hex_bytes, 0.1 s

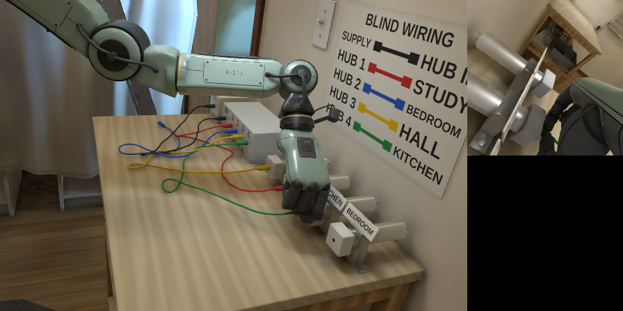R 172 431 650, -9 100 3, 22 5 -97, 0, tips 20 45 128, 25 69 131, 8 54 76, -14 52 67. Base. Camera 1315, 5 44 90, 99 -11 0

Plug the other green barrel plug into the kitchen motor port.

8018047FE800800800FFC800800800800800800800800800800800800800800800
